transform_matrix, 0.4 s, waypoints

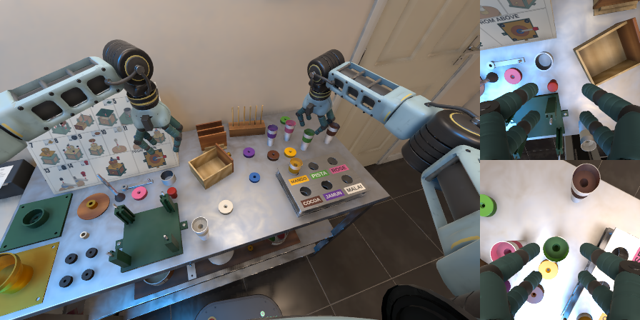R 625 -344 979, 13 -20 -97, -82 -58 1, 43, tips 19 -30 131, 19 30 131, -19 30 131, -19 -30 131. L 532 146 1038, 0 0 -100, 0 -100 0, 48, tips 19 32 131, 19 -32 131, -19 -32 131, -19 32 131. Base. Head -8 50. Camera 131 -11 1420, 63 -9 -77, -14 -99 0
right matrix: 0.563 -0.816 0.128 0.625 -0.792 -0.578 -0.199 -0.344 0.237 0.011 -0.971 0.979; gripper: 0.043; thumb: 0.019 -0.030 0.131; index: 0.019 0.030 0.131; middle: -0.019 0.030 0.131; ring: -0.019 -0.030 0.131
left matrix: 1.000 0.000 0.001 0.532 0.000 -1.000 0.000 0.146 0.001 0.000 -1.000 1.038; gripper: 0.048; thumb: 0.019 0.032 0.131; index: 0.019 -0.032 0.131; middle: -0.019 -0.032 0.131; ring: -0.019 0.032 0.131
base: 0.000 0.000 0.000
head: -0.139 0.871

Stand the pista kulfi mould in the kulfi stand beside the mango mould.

right matrix: 0.621 -0.766 0.166 0.635 -0.739 -0.643 -0.200 -0.349 0.260 0.002 -0.966 0.936; gripper: 0.044
left matrix: 1.000 0.000 0.001 0.532 0.000 -1.000 -0.001 0.146 0.001 0.001 -1.000 1.038
